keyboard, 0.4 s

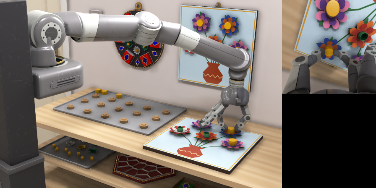R 376 674 1575, -3 100 1, -99 -3 12, 23, tips 0 -24 175, 30 119 162, 0 22 177, -30 114 166. Base. Camera 1527, 0 32 95, 100 -1 0

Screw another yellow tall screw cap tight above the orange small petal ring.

> a1 r13 z5 thumb 0 -27 11 index 0 -4 5 middle 0 39 18 ring 0 -2 2
